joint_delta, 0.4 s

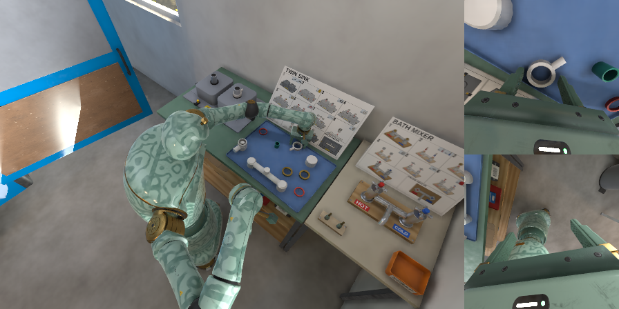R joints 137 50 -87 126 -99 123 -143, 366 -189 292, 0 0 -100, 0 -100 0, 110. L joints 87 38 -72 54 109 -108 -56, 645 374 29, 0 0 -100, -97 25 0, 69. Torso joints 218. Base. Camera 367 -426 1067, -8 56 -83, 100 10 -3

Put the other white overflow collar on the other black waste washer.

L489496502493487517490500 B500500500
